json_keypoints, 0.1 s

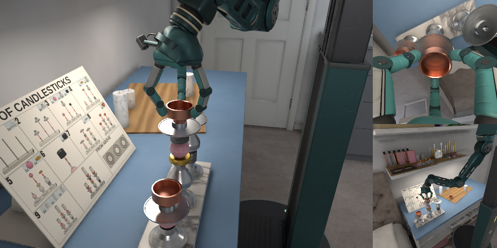R 267 470 1030, -1 -1 -100, -77 -64 1, 57, tips 0 -36 152, 32 19 152, -31 18 152. Base. Camera 112 1040 1285, 21 -87 -45, -97 -24 1
{"arm": {"points": [268.1, 470.2, 1150.1, 296.5, 494.1, 1029.7, 237.6, 445.1, 1030.4], "thumb": [0.0, -36.1, 151.8], "index": [32.4, 18.7, 152.3], "middle": [-31.4, 18.2, 152.1]}, "base": [0.0, 0.0, 0.000]}

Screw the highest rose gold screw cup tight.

{"arm": {"points": [267.1, 470.1, 1149.9, 287.7, 490.4, 1029.9, 246.7, 449.1, 1030.0], "thumb": [0.0, -27.1, 149.8], "index": [19.4, 11.7, 148.2], "middle": [-19.4, 11.1, 148.1]}, "base": [-0.1, 0.0, 0.000]}
